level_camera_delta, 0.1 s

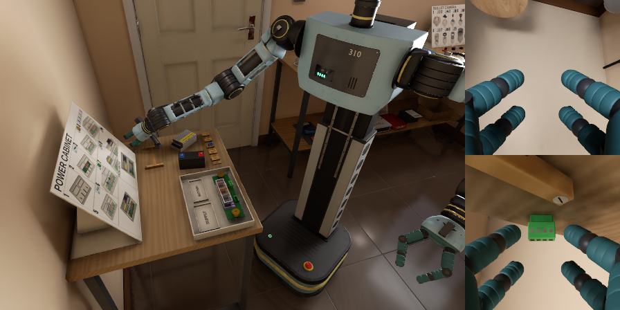R -390 700 945, -63 67 40, -53 0 -85, 35, tips 19 -26 131, 19 26 131, -19 25 131, -19 -26 131. L 407 582 319, -62 64 -44, 58 0 -82, 30, tips 19 23 131, 19 -23 131, -19 -24 131, -19 23 131. Base. Camera 733, 1 64 77, 100 -2 0

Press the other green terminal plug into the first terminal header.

R500500500500500500489t500506500i500495500m500495500r500505500 L500500500500500500499t500500500i500500500m500500500r500500500 B500500500
